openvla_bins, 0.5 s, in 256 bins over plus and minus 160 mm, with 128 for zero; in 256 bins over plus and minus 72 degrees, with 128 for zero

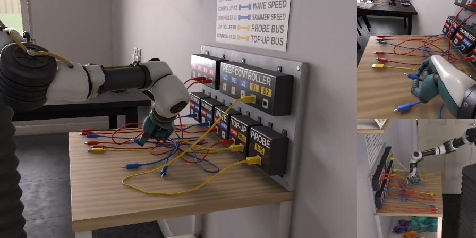R -101 70 999, -49 81 33, 22 -25 94, 1, tips 17 34 106, 18 57 108, 6 43 64, -9 41 57, -21 41 52. Base. Camera 373, 1 -97 -26

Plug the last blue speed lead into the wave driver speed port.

132 105 129 112 150 141 0 128 128 128 128 128 128 128 129 127 128 130 127 128 129 127 128 128 128
